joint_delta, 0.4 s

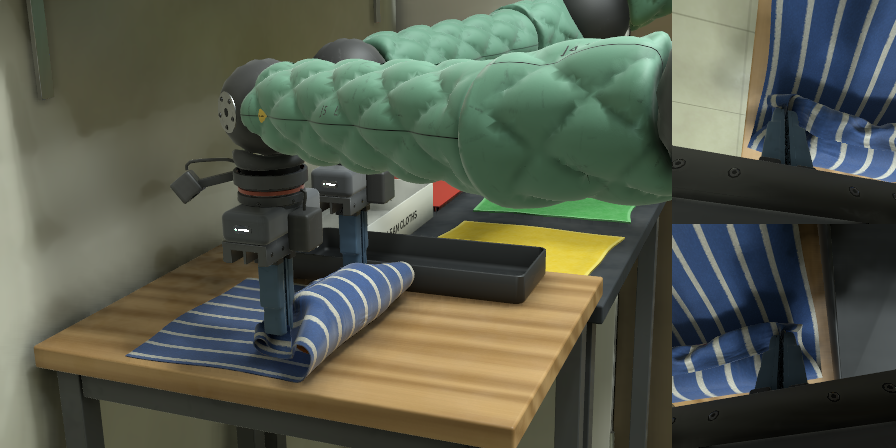R joints 58 -13 -90 75 58 -89 75, 558 424 908, 0 0 -100, 23 -97 0, 3. L joints -18 63 3 113 59 -86 33, 519 598 908, 0 0 -100, 23 -97 0, 2. Torso joints 871. Camera -97 1258 1260, 61 -74 -28, -78 -62 -4

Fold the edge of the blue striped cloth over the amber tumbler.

R487505492493490513495506 L496490489487486515495515
